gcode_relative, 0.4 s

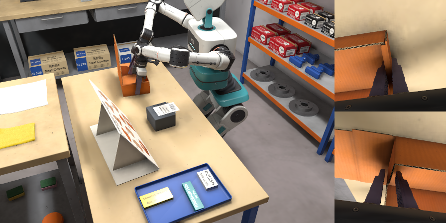R 507 -137 831, 46 1 -89, -2 100 0, 24. L 495 91 822, 18 1 -98, -2 100 0, 9. Base. Camera 645 1576 1790, -17 -78 -60, -98 22 -1

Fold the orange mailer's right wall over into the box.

T1 G91 G1 X-0.7 Y-0.5 Z63.7
T2 G91 G1 X0.3 Y-0.1 Z4.7 A0.0 B0.0 C0.0 S0.0
